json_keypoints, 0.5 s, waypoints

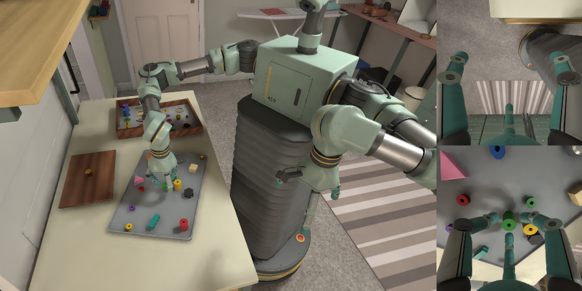R 504 -167 43, 0 0 -100, -69 73 0, 42, tips 0 -29 147, 25 14 146, -25 15 146. L 363 270 240, 0 0 -100, 0 -100 0, 142, tips 0 82 147, 71 -41 147, -71 -41 147. Base. Camera 802 389 764, -53 -53 -66, -72 69 3
{"right": {"points": [504.4, -167.0, 162.8, 525.2, -189.5, 42.7, 482.7, -144.4, 42.9], "thumb": [0.0, -29.0, 146.7], "index": [24.9, 14.3, 146.3], "middle": [-25.2, 14.7, 146.4]}, "left": {"points": [363.7, 270.2, 360.0, 363.5, 189.0, 240.1, 363.5, 351.1, 239.9], "thumb": [0.0, 82.0, 146.6], "index": [71.1, -41.0, 146.5], "middle": [-71.1, -41.0, 146.5]}, "base": [0.0, 0.0, 0.000]}

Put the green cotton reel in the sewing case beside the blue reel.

{"right": {"points": [504.4, -166.8, 161.0, 522.3, -186.1, 40.9, 485.7, -147.3, 41.0], "thumb": [0.0, -24.0, 146.7], "index": [20.9, 12.3, 146.3], "middle": [-21.2, 12.7, 146.4]}, "left": {"points": [363.8, 270.4, 359.9, 363.7, 189.3, 239.9, 363.6, 351.4, 239.8]}, "base": [-0.1, 0.0, 0.000]}
